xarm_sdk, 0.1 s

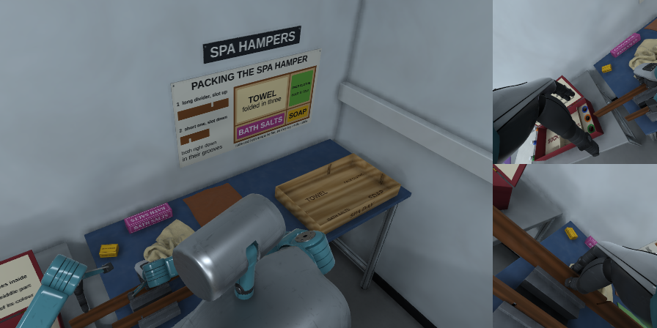R 497 21 111, 6 -1 -100, 98 -18 6, 0, tips 15 38 124, 21 53 126, 4 54 125. L 433 233 349, 0 0 -100, -100 0 0, 96, tips 15 12 123, 21 -106 124, 4 -106 125. Base. Camera -268 311 1200, 57 -56 -60, -69 -72 2
right.set_servo_cartesian([497.3, 21.3, 110.7, 176.3, 0.0, 79.5])
right.set_gripper_position(1)
right.move_thumb(15.2, 38.2, 124.4)
right.move_index(21.0, 52.6, 126.0)
right.move_middle(4.2, 54.0, 124.7)
left.set_servo_cartesian([433.5, 233.3, 348.7, 180.0, 0.0, -90.0])
left.set_gripper_position(850)
left.move_thumb(15.2, 12.0, 123.1)
left.move_index(21.2, -105.7, 124.2)
left.move_middle(4.1, -106.2, 125.3)
base.move(0.0, 0.0, 0.0)

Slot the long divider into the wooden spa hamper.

right.set_servo_cartesian([497.3, 21.3, 130.7, 176.3, 0.0, 79.5])
right.set_gripper_position(0)
right.move_thumb(16.2, 47.4, 121.6)
right.move_index(20.0, 44.5, 123.0)
right.move_middle(4.3, 52.4, 124.0)
left.set_servo_cartesian([433.2, 233.1, 348.7, 180.0, 0.0, -90.0])
